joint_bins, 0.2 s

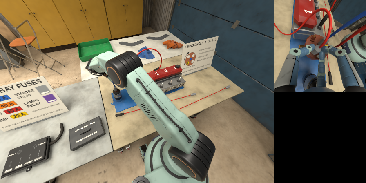R joints -27 52 66 147 -105 57, 471 98 178, -36 -75 -56, -91 41 3, 12, tips 0 -25 149, 11 4 145, 0 5 141. Torso joints 305. Base. Head -20 55. Camera 37 186 697, 54 -20 -82, -34 -94 0

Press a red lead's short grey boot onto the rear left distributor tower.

128 128 128 128 128 128 0 128 128 128 128 128 128 128 128 128 128 128 128 128 128 128
